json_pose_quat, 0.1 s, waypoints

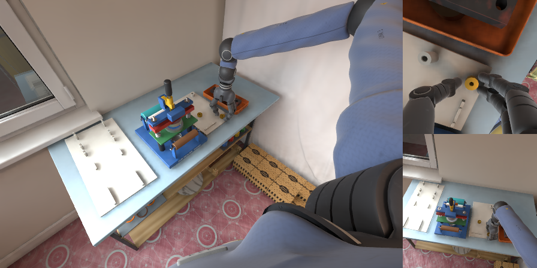R 735 -463 31, 0 1 -100, -80 -60 -1, 32, tips 0 -28 177, 15 27 178, -15 26 178. Base. Camera 126 -42 716, 59 -28 -76, -44 -90 0
{"arm": {"position": [0.735, -0.463, 0.031], "rotation": [0.005, -0.893, 0.450, 0.000], "gripper": 0.032, "thumb": [0.000, -0.028, 0.177], "index": [0.015, 0.027, 0.178], "middle": [-0.015, 0.026, 0.178]}, "base": [0.000, 0.000, 0.000]}

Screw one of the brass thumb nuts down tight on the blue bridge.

{"arm": {"rotation": [0.006, -0.893, 0.450, 0.000], "gripper": 0.022, "thumb": [0.000, -0.022, 0.177], "index": [0.015, 0.022, 0.178], "middle": [-0.015, 0.020, 0.178]}}
